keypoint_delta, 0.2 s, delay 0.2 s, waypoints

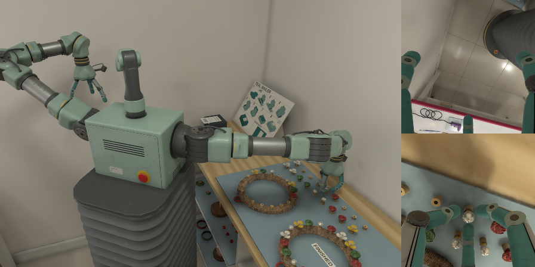R 543 797 970, 0 100 0, 13 0 -99, 28, tips 0 -22 146, 19 11 146, -19 11 147. L -508 459 1203, 0 100 0, 94 0 -34, 142, tips 0 82 147, 71 -41 147, -71 -41 147. Base. Camera 1657, 0 48 88, 100 1 0

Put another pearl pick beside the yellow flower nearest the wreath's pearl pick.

R500500500502500489499500511t500506499i494497499m507496498 L500500500500500500500500500 B500500500
